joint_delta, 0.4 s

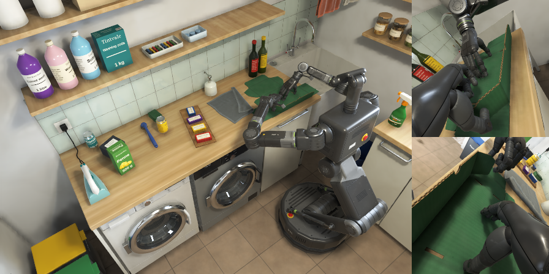R joints 68 33 -50 72 94 -86 -59, 548 -156 15, 2 3 -100, 1 100 3, 96, tips 15 -10 122, 21 106 124, 4 106 125, -13 107 122, -28 104 102. L joints 77 41 -75 104 86 -40 -9, 496 16 52, 13 -31 -94, -38 86 -34, 31, tips 16 -15 107, 16 -78 107, 6 -44 74, -10 -40 66, -21 -39 59. Torso joints 264. Base. Camera -590 1220 1401, 61 -35 -72, -56 -82 -8

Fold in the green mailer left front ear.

R498495490493493494494500t497502500m503496502 L489408553356715384195499t500500499i500500500m500500499r500499500l501501500 B500500500
